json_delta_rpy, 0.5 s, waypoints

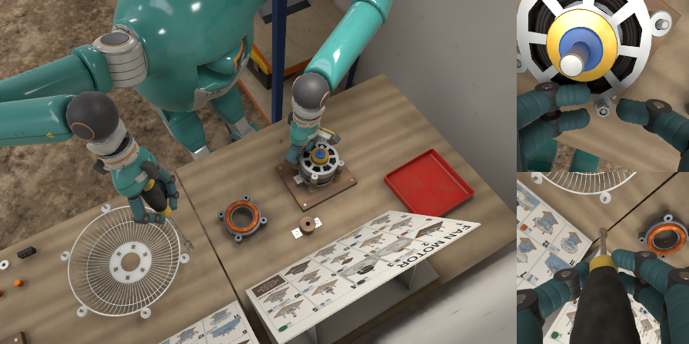R 439 -371 261, 35 0 -94, -52 83 -19, 15, tips 0 -17 145, 12 15 145, -12 16 146. L 467 -17 107, -1 -1 -100, 25 -97 1, 20, tips 0 19 129, 12 -18 131, -12 -18 131. Base. Camera 777 -405 930, -37 29 -88, 66 75 -3

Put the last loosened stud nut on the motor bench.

{"right": {"position": {"x": -0.1, "y": 0.1, "z": 0.4}, "grip": 0.00, "thumb": {"thumb_x": 0.0, "thumb_y": 20.1, "thumb_z": -9.0}, "index": {"index_x": 0.0, "index_y": -16.9, "index_z": -7.9}, "middle": {"middle_x": 0.0, "middle_y": -16.8, "middle_z": -7.0}}, "left": {"position": {"x": -0.1, "y": 0.1, "z": 0.4}, "rotation": {"roll": 0.0, "pitch": 0.0, "yaw": 0.1}, "grip": 0.02, "thumb": {"thumb_x": 0.0, "thumb_y": -7.8, "thumb_z": 0.0}, "index": {"index_x": 0.0, "index_y": 9.5, "index_z": 0.1}, "middle": {"middle_x": 0.0, "middle_y": 10.3, "middle_z": -0.9}}, "base": {"forward": -0.2, "left": 0.0, "turn_left": 0.0}}
